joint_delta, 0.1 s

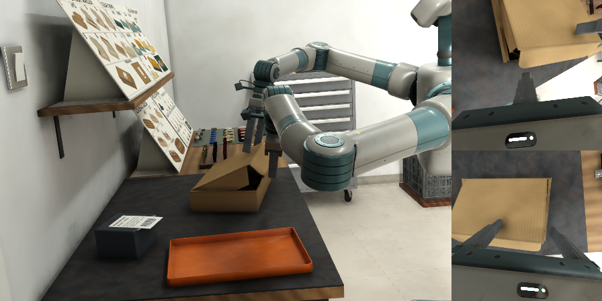R joints 109 30 -102 101 96 -71 75, 653 -84 133, 23 17 -96, -7 -98 -19, 128. L joints 81 49 -69 121 91 -79 75, 552 137 108, 16 -42 -89, 2 -90 43, 0. Torso joints 529. Base. Camera 332 1547 519, 24 -94 -23, -97 -23 -8

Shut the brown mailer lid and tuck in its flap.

R500499499500499499500500 L506417480497459498576500 B500500500
